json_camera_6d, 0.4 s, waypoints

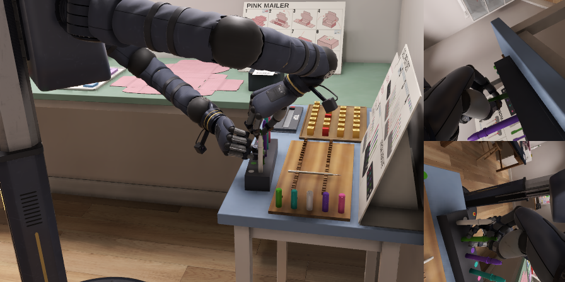R 120 -22 1272, -14 62 78, -94 18 -30, 1, tips 14 40 124, 24 56 125, 6 55 125, -10 40 63, -21 40 57. L 119 32 1301, 94 31 -17, 29 -39 87, 0, tips 14 -38 123, 16 -56 125, 7 -45 63, -10 -42 56, -22 -42 51. Base. Camera 615, -5 -92 -39
{"right": {"position": [0.120, -0.022, 1.272], "rotation": [0.324, 0.767, -0.553, -0.936, 0.176, -0.305], "gripper": 0.001, "thumb": [0.014, 0.040, 0.124], "index": [0.024, 0.056, 0.125], "middle": [0.006, 0.055, 0.125], "ring": [-0.010, 0.040, 0.063], "little": [-0.021, 0.040, 0.057]}, "left": {"position": [0.119, 0.032, 1.301], "rotation": [-0.205, 0.867, 0.455, 0.287, -0.391, 0.874], "gripper": 0.000, "thumb": [0.014, -0.038, 0.123], "index": [0.016, -0.056, 0.125], "middle": [0.007, -0.045, 0.063], "ring": [-0.010, -0.042, 0.056], "little": [-0.022, -0.042, 0.051]}, "base": [0.000, 0.000, 0.000]}

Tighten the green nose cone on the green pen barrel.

{"right": {"position": [0.118, -0.022, 1.272], "rotation": [-0.019, 0.801, -0.599, -0.998, 0.021, 0.060], "gripper": 0.000, "thumb": [0.018, 0.060, 0.116], "index": [0.022, 0.047, 0.122], "middle": [0.006, 0.046, 0.121], "ring": [-0.010, 0.040, 0.059], "little": [-0.020, 0.041, 0.055]}, "left": {"position": [0.120, 0.031, 1.302], "rotation": [-0.205, 0.868, 0.453, 0.278, -0.393, 0.877], "gripper": 0.000, "thumb": [0.021, -0.070, 0.107], "index": [0.023, -0.024, 0.107], "middle": [0.007, -0.045, 0.063], "ring": [-0.010, -0.041, 0.057], "little": [-0.021, -0.041, 0.051]}, "base": [0.000, 0.000, 0.000]}
